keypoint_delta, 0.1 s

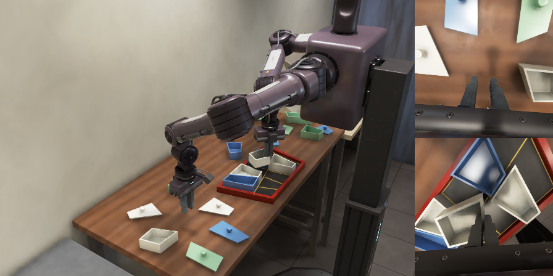R 231 788 1356, 0 100 1, 98 0 22, 3. L -73 810 1054, 1 100 0, -62 0 -78, 20. Base. Camera 1739, 0 46 89, 100 1 0

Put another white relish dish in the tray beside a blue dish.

R502501441502499505494499492 L467500476505500495492501503 B500500500
